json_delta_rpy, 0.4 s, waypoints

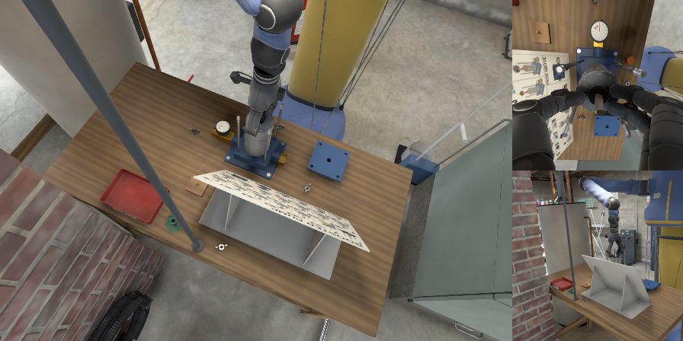R 689 -73 204, -3 -2 -100, -100 1 3, 34, tips 0 -30 159, 15 27 161, -15 26 160. Base. Camera 1148 63 900, -40 -11 -91, -39 92 6

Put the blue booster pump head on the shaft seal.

{"arm": {"position": {"x": -0.4, "y": 0.1, "z": 20.6}, "grip": 0.67, "thumb": {"thumb_x": 0.0, "thumb_y": -36.5, "thumb_z": 17.6}, "index": {"index_x": 0.0, "index_y": 36.8, "index_z": 16.7}, "middle": {"middle_x": 0.0, "middle_y": 38.6, "middle_z": 17.3}}, "base": {"forward": -0.1, "left": 0.0, "turn_left": 0.0}}
